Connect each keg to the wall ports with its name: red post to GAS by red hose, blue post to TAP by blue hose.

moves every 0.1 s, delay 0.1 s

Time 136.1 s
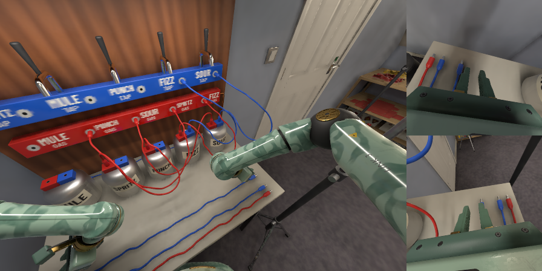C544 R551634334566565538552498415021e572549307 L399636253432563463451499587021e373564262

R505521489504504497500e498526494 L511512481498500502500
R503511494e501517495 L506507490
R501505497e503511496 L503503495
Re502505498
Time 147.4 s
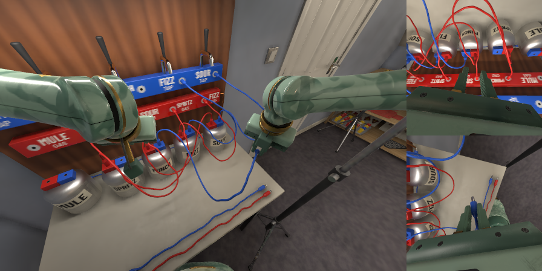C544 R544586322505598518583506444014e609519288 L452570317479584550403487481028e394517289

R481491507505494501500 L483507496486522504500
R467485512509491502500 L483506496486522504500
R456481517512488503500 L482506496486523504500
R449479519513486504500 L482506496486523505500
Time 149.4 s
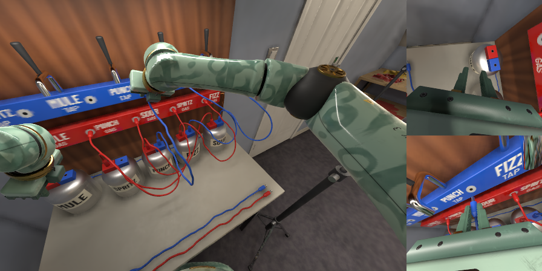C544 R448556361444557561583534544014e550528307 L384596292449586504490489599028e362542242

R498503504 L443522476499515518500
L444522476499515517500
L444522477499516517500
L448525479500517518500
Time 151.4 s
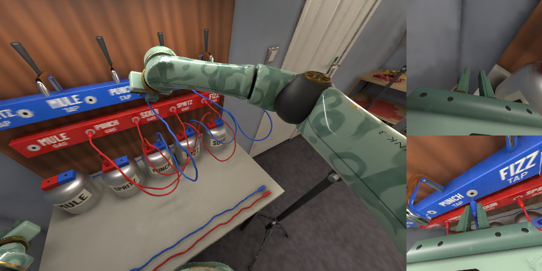C544 R445557365444557560582534545014e546530307 L346628277423544546551500586021e361542226

R495499509
R496498508
R497499505
hold
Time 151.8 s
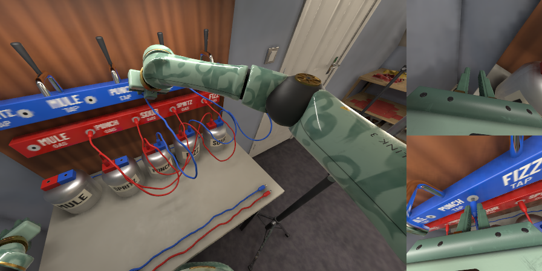C543 R443558368444557560583534545014e541531306 L346628277423544546551500586021e361542227

hold
hold
R497499505
R494500510501500501500
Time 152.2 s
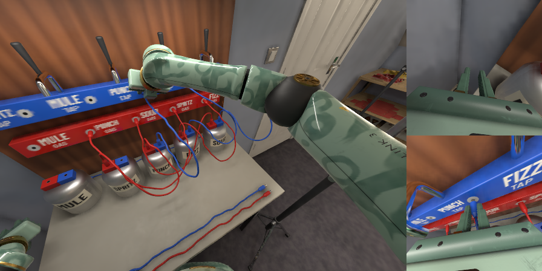C543 R443558368444557560583534545014e541531306 L346628277423544546551500586021e361542226

R492500513
R491501515503501501500
R492502513
R493502513
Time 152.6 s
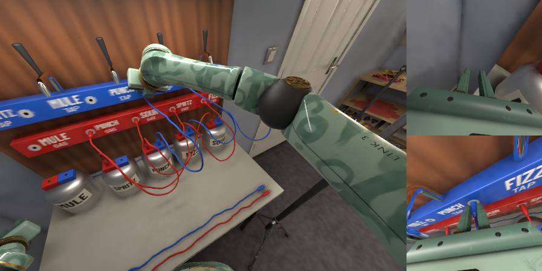C543 R441558371444557560583534545014e536532306 L345627277423543546551500586021e360542228

hold
hold
hold
hold
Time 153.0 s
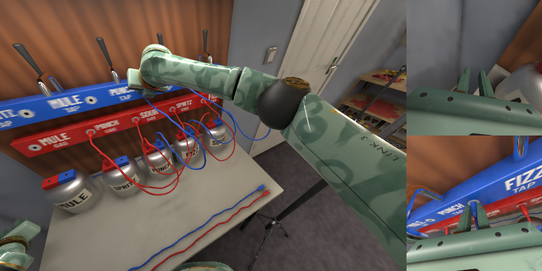C543 R441558371444557560583534545014e536532306 L345627277423543546551500586021e360542228

hold
R496501507501500502500
R499500502501500501500
R500500500
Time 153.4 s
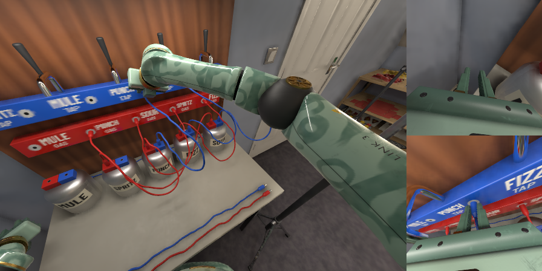C543 R442558370444557560583534545014e537532305 L346628277423544546551500586021e361542227

R500500498
R500500498 L500499499
hold
hold
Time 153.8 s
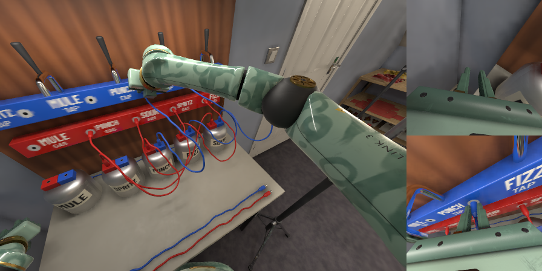C544 R443558370444556561583534545014e540532305 L346628277423544546551500586021e361542226

R501500498499500500513
hold
hold
hold
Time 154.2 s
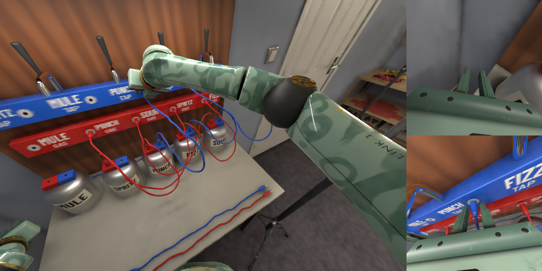C544 R443558369444557560583534545027e540532306 L346628277423544546551500586021e361542226

R503496496e504495501
R509490490e515489502
R517483482499501500500
R523477476498502499500
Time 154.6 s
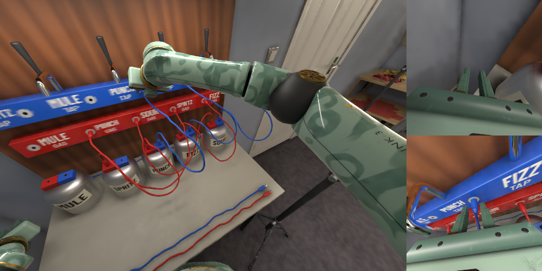C544 R445555367444556560583534545027e542530306 L346628277423544546551500586021e361542226

R529473469496504499500
R535471464494506498500
R542477461492510497500
R550490461489514496500
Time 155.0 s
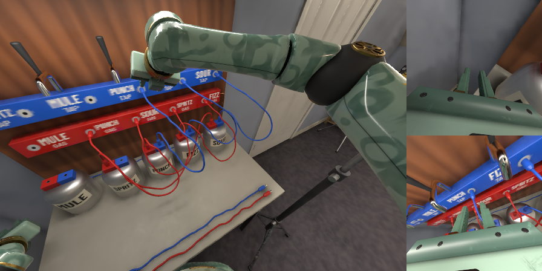C544 R458544354449561561586536537027e555520306 L346628277423544546551500586021e361542226

R555503463486517496500
R557512465484519496500
R556518467483521495500
R552523468482521495500e521476485
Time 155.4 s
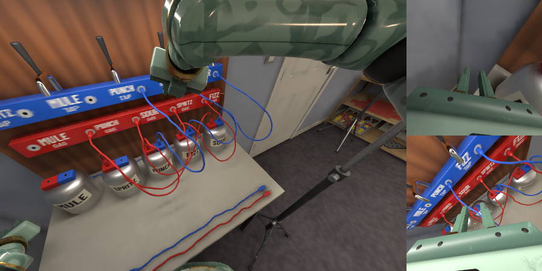C544 R480545339466574558593536508027e570509302 L346628277423544546551500586021e361542226

R546528471482521495500e515482488
R541534474482522494500
R535538477482522494500
R532540479483521495500
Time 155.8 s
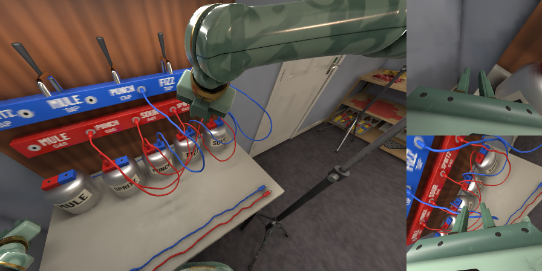C543 R498558328487588546592528472027e577502297 L346628277423544546551500586021e361542227

R533542483484522494500
R538546488487523492500
R542546497492522491500
R546544507496520489500
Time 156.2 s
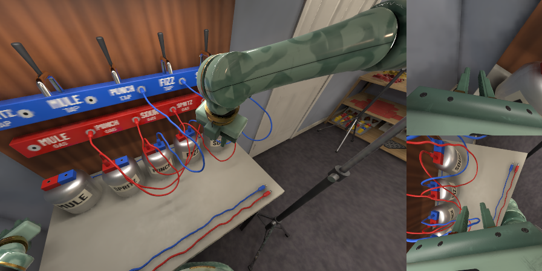C543 R512576322507596528580511440027e578504298 L346628277423544546551500586021e361542226

R548540516501517487500
R548538523505514485500
R548536527507512485500
R547534529508512485500
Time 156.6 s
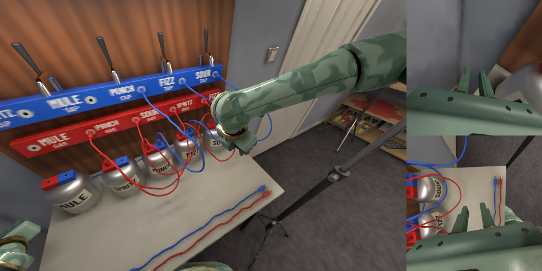C544 R532594329531591526564500423027e579509300 L346628277423544546551500586021e361542226

R547533530509511484500e496526510
R548533530510511484500e503541511 Le500500500
R547535527510511484500e506551510
R545538524510512484500e506558507
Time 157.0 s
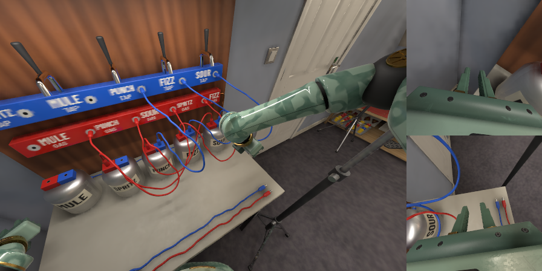C544 R552608341555579529550497413027e579521304 L346628277423544546551500586021e361542226

R539542514509511485493e501559504
R529545501508509487500e496555501
R518540493507506490500e494548498
R509530491505504493500e494535497
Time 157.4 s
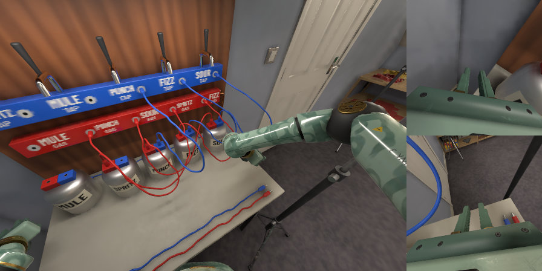C544 R567626345573562527535499406020e580544306 L346628277423544546551500586021e361542226

R504518493503503496500e495521498
R501509496501501498500
R500504498
hold
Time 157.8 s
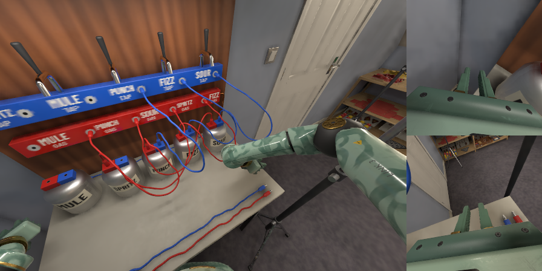C544 R568633342578557526532500405020e578554305 L346628277423544546551500586021e361542226

hold
hold
L494502504499505500500
L486504509498511499500
L478505514498517498500
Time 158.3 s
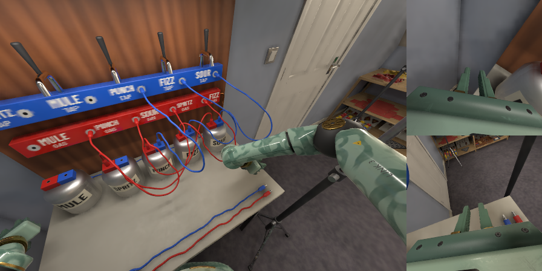C544 R568633342577558526532500405020e578554305 L345628277424544548554500584021e361542226

L473507517497522497500
L469508519496526496500
L468508519495528496500
L470508517495527497500
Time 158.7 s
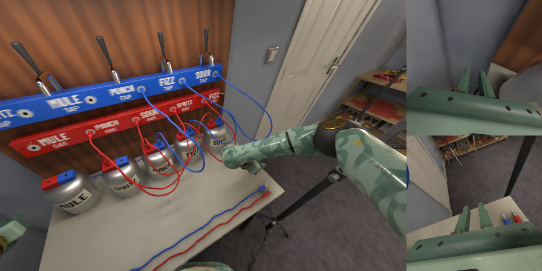C544 R568633342577558526532500405020e578554305 L334631285443549566576501565021e361537223

L472508515495524497500
L478507511496518497500
L484505507496512498500
L492502503498507499500
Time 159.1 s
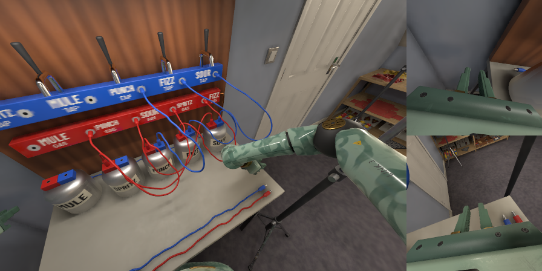C544 R568633342577558526532500405020e578554305 L323635291469555578593500537021e361540225

hold
hold
hold
hold
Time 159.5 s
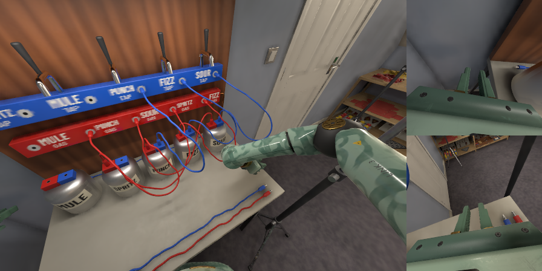C544 R568633342577558526532500405020e578554305 L320635292475557578595500531021e361541226

R500499500 L500499500
Re501500502 L500498500e500501495
R500498499e502500503 Le500501494
Re504501504 Le500502493
Re504502505 L500499499e501502494
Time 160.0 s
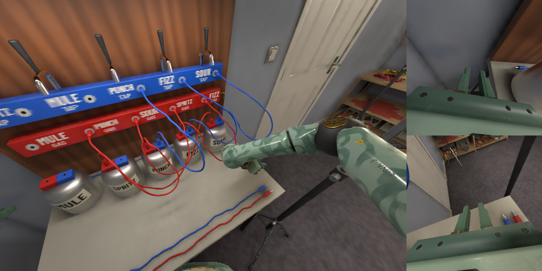C543 R568631342577558526532500405020e578553305 L320633292475557578595500531021e361540225

Re505503505 Le501503493
Re505503506 Le502503493
Re504503506 Le503504493
Re504503506 Le503504494
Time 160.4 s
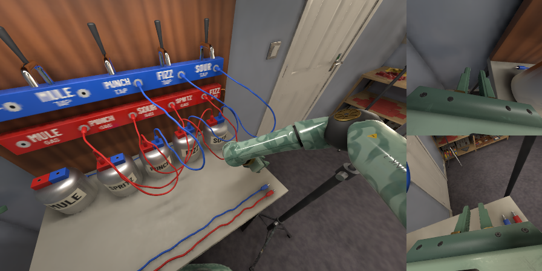C543 R568624339577558527533500405020e580547305 L320627289474557578595500531021e361534220

Re503502506 L500498500e503503495
R501499499e503503506 L500499499e504504496
Re503503506 Le505504496
Re503503506 Le505504497
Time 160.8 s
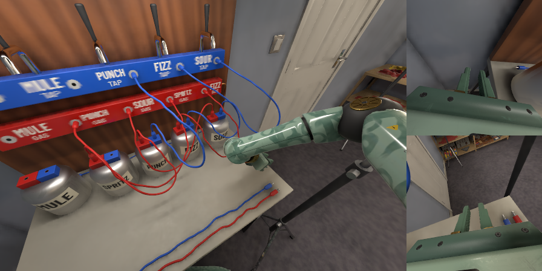C543 R568616336577558527533500405020e582540304 L321618286474557578595500531021e363527214

R500500500e502503506 Le506504498
R500501499e501503505 L500500499e505504499
Re501503504 Le504503500
Re501502503 Le504502501
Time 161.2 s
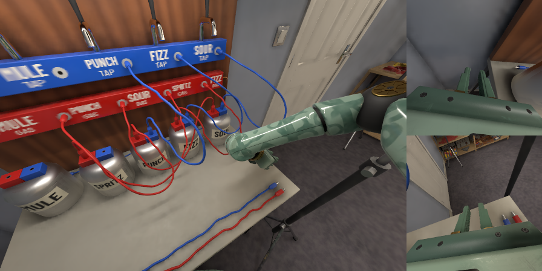C544 R568607332577558527533500406020e584532302 L321609282475557578595500531021e365520209

R501501500 L500501500
Re499501502 Le502502501
hold
hold
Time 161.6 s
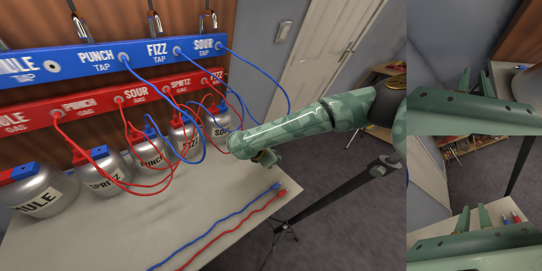C544 R569603331577558527533500405020e584528301 L321605280475557578595500531021e366517207

hold
R500500499
hold
L501500500
L504501504501504500500
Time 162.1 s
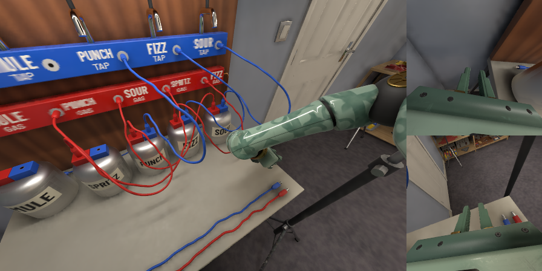C544 R569602330577558527532500405020e584528301 L321605280475557578595500531021e367516207

L509503510502509500500
L514505517503516500500
L519507521505521499500
L523508524505524499500
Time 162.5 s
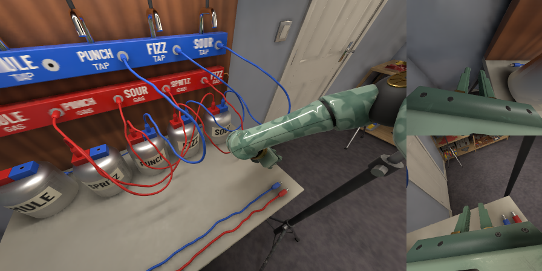C544 R569602330577558527532500405020e584528301 L324606284485555582598499519021e365518211

L525509525506525499500
L525508525506525499500
L525508525506526499500
L525508524506526499500
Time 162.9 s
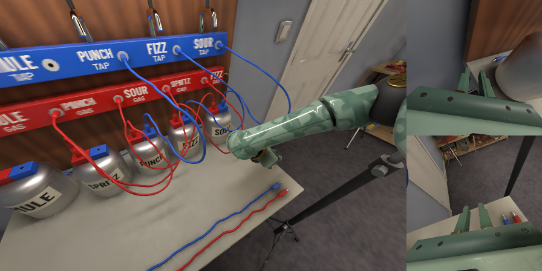C544 R569602330577558527532500405020e584528301 L334609295516548586599497483021e362528219

L525509523506525499500
L523508522505524499500
L521507520505522499500
L516505515504517499500
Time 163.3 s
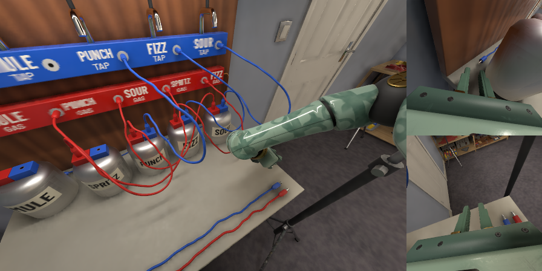C544 R569602330577558527532500405020e584528301 L344613304547541578586498449021e361543228

L511504510503512500500
L506501505502506500500
L503500502501503500500
hold
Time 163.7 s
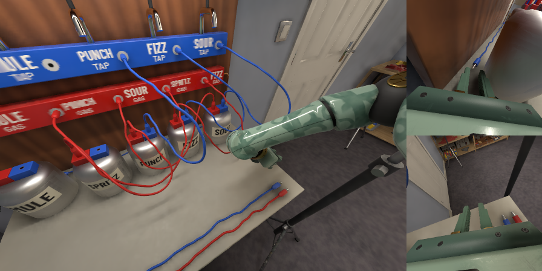C544 R569602330577558527532500405020e584528301 L349615309562538569574500433021e363554236

hold
hold
L503503502
L506506505
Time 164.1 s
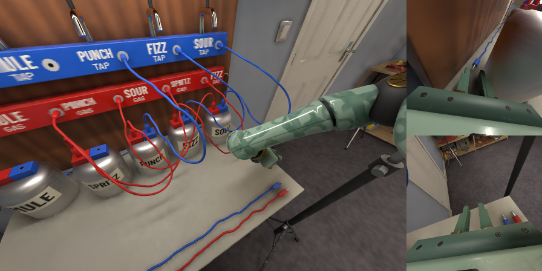C544 R569602330577558527532500405020e584528301 L349615309562538569574500433021e363554236

L508507506
L507506505
L504503503
L502501501
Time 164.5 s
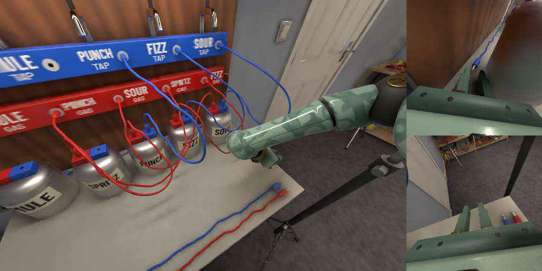C544 R569602330577558527532500405020e584528301 L352618312563538568574500433021e364556237

hold
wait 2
L500501500
L500502500
L500503500
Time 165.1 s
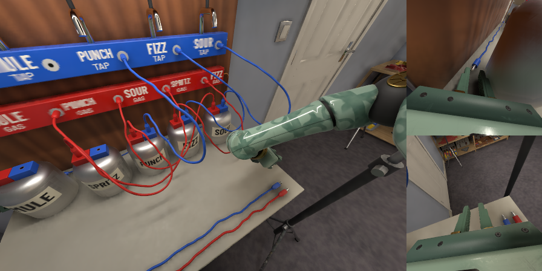C544 R569602330577558527532500405020e584528301 L352618312562538569574500433021e364556237

L500503499
L500503499
L500503499
L500503500
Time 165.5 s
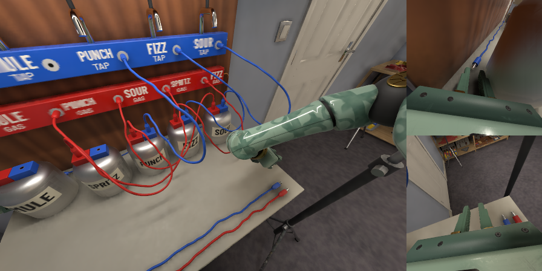C544 R569602330577558527532500405020e584528301 L352620312562537569574500433021e364557238

L500499500
hold
hold
hold
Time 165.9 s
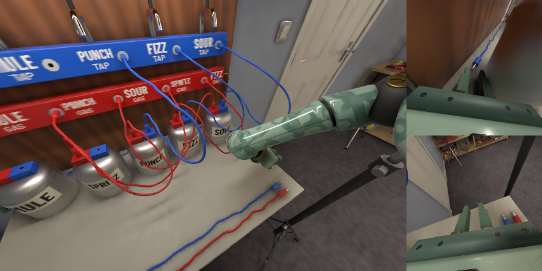C544 R569602330577558527532500405020e584528301 L352620312562537569574500433021e364558238

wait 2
L502499502
L504498505
L506498506
L506498506
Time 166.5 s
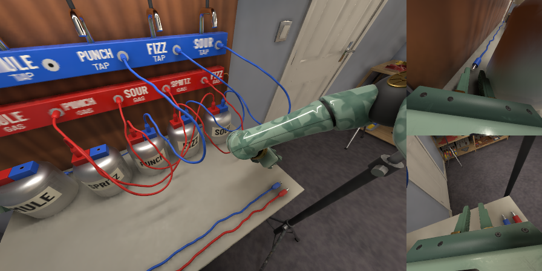C544 R569602330577558527532500405020e584528301 L353620313563538568574500433021e364557238

L506499506
L505499506
L504499504
L502499502500500500480
